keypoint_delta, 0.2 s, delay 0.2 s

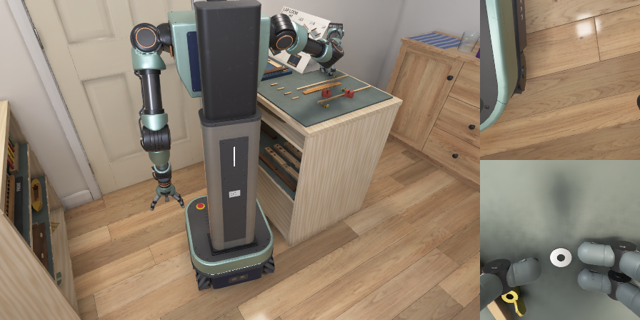R 490 662 1608, 0 100 -1, -26 1 97, 27, tips 0 -23 129, 12 21 131, -12 21 131. L -359 1111 1018, -6 100 -2, -97 -6 -23, 126, tips 0 75 145, 12 -74 147, -12 -74 147. Base. Camera 1480, 0 62 78, 100 0 0

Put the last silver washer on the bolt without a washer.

R499510500500501505502501496t500503500i500497500m500497500 L500500500 B500500500
